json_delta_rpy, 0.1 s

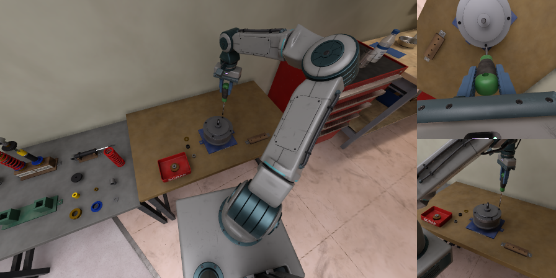R 591 -80 289, 0 1 -100, 58 82 1, 31. Base. Head -12 55. Camera -6 134 797, 55 -12 -82, -22 -98 0

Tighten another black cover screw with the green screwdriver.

{"arm": {"position": {"x": 0.6, "y": 0.7, "z": 0.6}, "rotation": {"roll": -0.1, "pitch": 0.0, "yaw": 12.5}, "grip": 0.20}}
